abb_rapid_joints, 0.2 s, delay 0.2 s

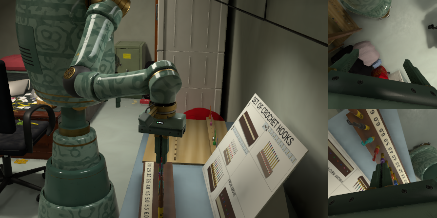R joints -39 20 84 95 94 -131 -57, -58 -648 148, 0 0 -100, -61 80 0, 3. L joints -7 3 -8 110 46 -125 53, 300 211 20, 0 0 -100, 0 100 0, 110. Torso joints 437. Base. Camera -597 -1326 566, 59 74 -31, 78 -62 2
T_ROB_R: MoveAbsJ [-39.1,20.4,83.6,95.2,93.9,-131.3,-56.9], vmax, fine, tool0;
T_ROB_R: g_MoveTo 3.1;
T_ROB_L: MoveAbsJ [-6.7,3.3,-8.4,110.5,45.6,-124.8,52.9], vmax, fine, tool0;
T_ROB_L: g_MoveTo 110.0;
Set_torso [437.0];
Set_base [0.0,0.0,0.0];

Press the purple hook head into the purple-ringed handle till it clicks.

T_ROB_R: MoveAbsJ [-36.2,19.7,82.6,92.2,88.1,-127.4,-61.9], vmax, fine, tool0;
T_ROB_R: g_MoveTo 0.0;
T_ROB_L: MoveAbsJ [-6.7,3.2,-8.5,110.5,45.4,-125.0,53.1], vmax, fine, tool0;
Set_base [0.0,0.1,0.0];
